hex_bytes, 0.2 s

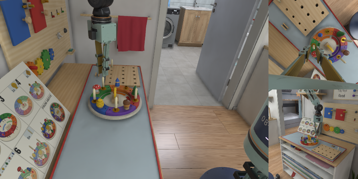R -138 401 826, -1 100 1, 68 1 -74, 26. Base. Camera 557, 3 52 85, 100 -6 0

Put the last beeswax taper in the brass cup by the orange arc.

8CA7247C2800800800DAA800800800
